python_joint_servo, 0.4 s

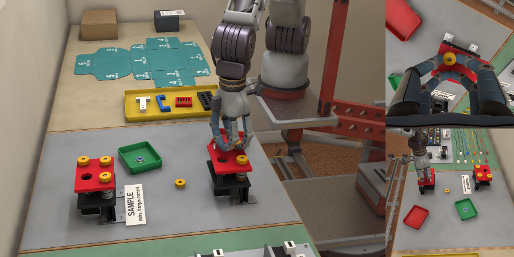R joints -58 29 99 0 53 -55, 603 471 921, -1 -1 -100, -39 92 -1, 19, tips 18 -18 147, 18 18 146, -18 6 143, -18 -6 143. Torso joints 342. Camera 839 1392 1502, -14 -86 -50, -99 16 0
arm.servo_j([-1.007, 0.507, 1.731, -0.003, 0.917, -0.965])
arm.gripper.move(0.019)
arm.move_thumb(0.018, -0.018, 0.147)
arm.move_index(0.018, 0.018, 0.146)
arm.move_middle(-0.018, 0.006, 0.143)
arm.move_ring(-0.018, -0.006, 0.143)
torso.move(0.342)

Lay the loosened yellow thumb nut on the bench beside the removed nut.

arm.servo_j([-1.032, 0.508, 1.728, 0.000, 0.914, -1.818])
arm.gripper.move(0.005)
arm.move_thumb(0.018, -0.003, 0.141)
arm.move_index(0.018, -0.004, 0.138)
arm.move_middle(-0.018, -0.004, 0.139)
arm.move_ring(-0.018, 0.004, 0.138)
